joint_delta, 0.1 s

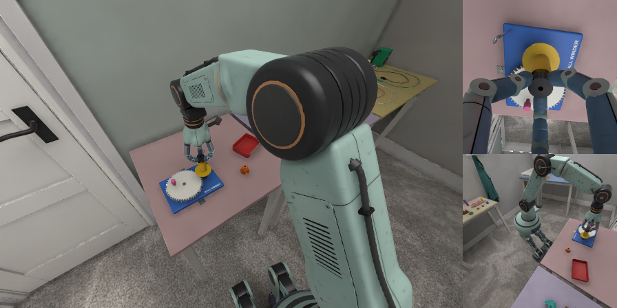R joints -13 20 85 -3 63 -155, 506 113 139, 1 0 -100, -98 20 -1, 22, tips 0 -18 147, 17 9 146, -17 10 146. Torso joints 145. Base. Head -23 47. Camera 58 179 616, 63 -26 -73, -39 -92 0

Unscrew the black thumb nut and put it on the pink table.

R500499499501502349485t500518491i481487488m521487487 B500500500
